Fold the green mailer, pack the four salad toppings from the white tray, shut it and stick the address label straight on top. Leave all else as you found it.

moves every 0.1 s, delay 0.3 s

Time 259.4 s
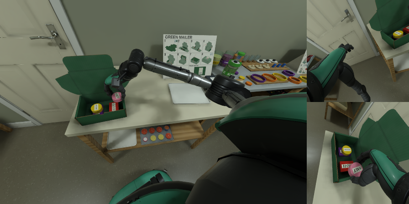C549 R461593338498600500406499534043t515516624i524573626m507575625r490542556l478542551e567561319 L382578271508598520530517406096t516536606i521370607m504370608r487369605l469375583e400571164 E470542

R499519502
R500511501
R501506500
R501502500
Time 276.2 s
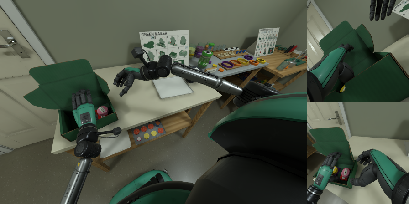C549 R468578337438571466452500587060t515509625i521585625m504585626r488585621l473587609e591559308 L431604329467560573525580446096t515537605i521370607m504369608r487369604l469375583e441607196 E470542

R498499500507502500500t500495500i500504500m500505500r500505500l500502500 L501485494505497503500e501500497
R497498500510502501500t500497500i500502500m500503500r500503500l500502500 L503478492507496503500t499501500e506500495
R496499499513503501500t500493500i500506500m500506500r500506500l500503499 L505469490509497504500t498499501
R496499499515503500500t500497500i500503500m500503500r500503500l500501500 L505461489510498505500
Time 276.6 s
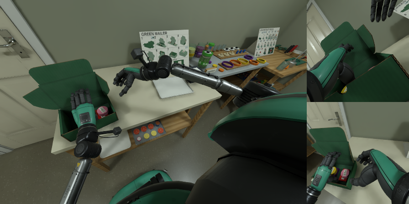C549 R468578337438573471453495588065t515507625i521587625m504587626r488588621l472590609e591559308 L431601328464557574525582449096t517538605i521370607m504369608r487369604l469375583e441607195 E470542

R495500499516504500500t500492500i500508500m500508500r500508500l500506498 L503460487509498504500t499499501
R495499500517504501500t500497500i500503500m500503500r500503500l500503499 L499462486506498501500t500497503i500504503m500503502r500503503l501502503
R495498500517504501500t500492500i500508500m500508500r500508500l500508497 L491470485500498496500i500504502m500501500r500504503l501503504
R495499500517504500500t500496500i500504500m500503500r500503500l500504498 L483480483495498491500t500492506i500507504m500503501r500507505l502505506
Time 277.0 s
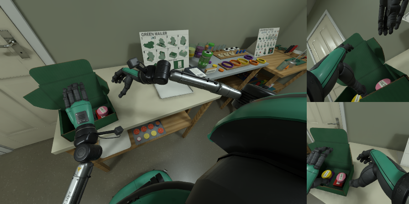C549 R466578338437576486456479587074t515502625i521591625m504592626r488592622l472592608e591561307 L432588324458546578522589459096t515537605i521370607m504369608r487369604l469375583e442607194 E470542

R495500499517504500500t500492499i500508500m500508500r500508500l500507496 L474491482490498487500t500497503i500505504m500504504r500504503l501502503e484498495
R495500499517503501500t500497499i500503500m500504500r500504500l500504498 L468499481487498484500t500495505i500503503m500507507r500504504l501505505e476496497
R494500500516503501500t500492498i500507498m500509499r500508499l500507496 L468501482486499482500t500496504i500502503m500509508r500504504l501505505
R494500500516504500500t500498500i500502500m500503500r500502500l499504498 L470501483488501482500t500496503i500504503m500506504r500505504l501505505
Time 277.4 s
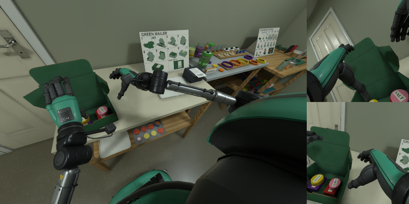C549 R464578338437577509460458582090t515495625i521599625m504599626r488599622l473597606e588566306 L427578317460551576530586458096t515532610i521376611m504372609r487375609l471379588e442607191 E470542

R495500499517504500500t500493497i500506497m500507497r500507498l500505497 L473499484491502484500t500493504i500505504m500506504r500506504l500504503
R495500499517504501500t500497499i500502500m500501500r500502500l499504498 L475498485493503485500t500492504i500508505m500505503r500506504l500505504
R493500498516504501500t500492496i500507496m500506496r500507497l499508494e490516493 L477497486494504485500t500492504i500505503m500504503r500505503l500505504
R490501495516504501500t500497498i500503498m500503498r500503498l500504497 L477497486494505484500t500493504i500507504m500506504r500507504l500505504
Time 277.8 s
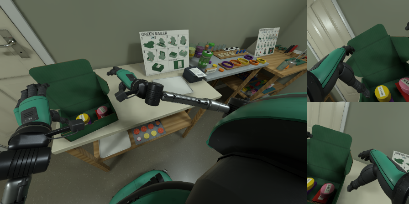C549 R462578339437572530464440571096t515489623i521606624m504606625r488606621l473602604e586573303 L415579309477572565548567443096t515527615i521380615m504381617r488380613l472385595e432604190 E470542

R483500490515504501500t500493496i500508495m500508495r500508495l500508494 L477496486494505484500t500494504i500509505r500505503l500504503
R477501485514505501500t500496498i500502499m500503499r500502498l500505497 L477496486494504484500t500494504i500510506m500507504r500506504l500506504
R470500479514505501500t500495497i500507496m500507496r500506496l500506496 L477497486495504485500t500495503i500508505l500505503
R465500475514505502500t501496498i500502499m500502499r500502499l499504497e457526487 L477497487495504485500t500494502i500504502m500507502r500506502l500505503
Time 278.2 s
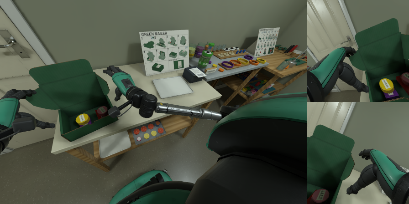C549 R459578338439562549468424557096t515482620i521611621m504612622r487612619l473606601e581580300 L407578303498581559557550435096t515517620i521387620m504387622r488387618l472392600e421600187 E470542

R463500473513505502500t499494496i500507495m500507495r500507495l499506495e455522487 L478497487495505485500t500495502i500503501r500506501
R464502474512505502500t498497498i500502498m500502498r500502498l499504496e456518487 L478497488495505485500t500494501i500506501m500507501r500508500l500503502
R468510480509504501500t498494496i500507495m500507495r500507495l499505495e463513487 L479499492495504486500t500492500m500506500
R473517487506503499500t501491492i500510491m500510491r500508493l498508492 L480500497496504487500t500492500i500507500m500508500r500506500l500504502
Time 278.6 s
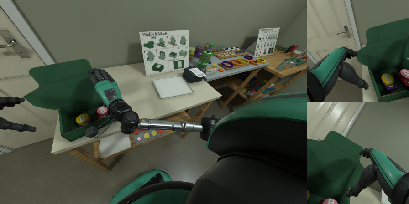C549 R445578330442550564473414543096t515476617i521617618m504618619r487618615l472613596e566592295 L398577297519583552561531428096t515510624i521396625m504394625r488394621l472398603e413595185 E470542

R480526495501502498500m500509492r500508493l498508491 L482502505497504489500t500491500i500503499r500506500l500504502
R486533501497500496500r500506495 L484505511498504490500t500494499i500505499m500507500r500508500l500506503
R492535505494500495500t500498498 L486506515498504491500t500495499i500504500
R495532506493500495500t500499499l500501499 L486507518499503492500i500506500m500507500r500506500l500506502
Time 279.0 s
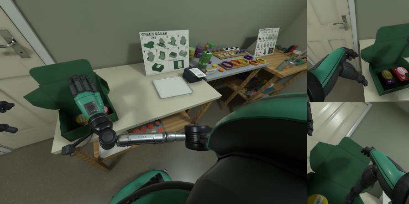C549 R432584324446542573475409534096t515466609i522628608m504629609r487628607l470623586e548599289 L390576295541580544560513421079t515499626i521405626m504404625r488403621l472403606e406591188 E470542

R496527505493500495500t500499499e498500500 L486507519500503493500t500496500i500506500r500506500
R497522504494499495500 L487507518500503493500t500497500i500505500m499505500r500505500l500506501
R498516503495500496500 L489506515499503495500t500497500i500506500m499505500r500505500l500505500
R499512502496500497500 L492504511499502496500t500496500m500505500r500504500
